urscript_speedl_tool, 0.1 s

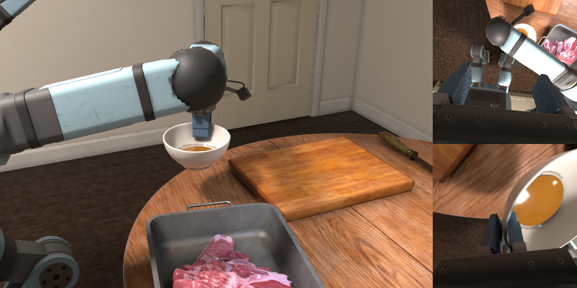R -38 495 1122, -3 96 -28, -12 -28 -95, 13. L -40 139 1145, 0 100 0, 39 0 -92, 94. Camera 634, 0 43 91, 100 1 0

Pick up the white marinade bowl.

speedl(in_tool([0.022, 0.020, 0.007, -0.04, -0.02, 0.00]), a=5) # right
rq_move(255) # right
speedl(in_tool([0.000, 0.000, 0.000, 0.00, 0.00, 0.00]), a=5) # left
rq_move(0) # left
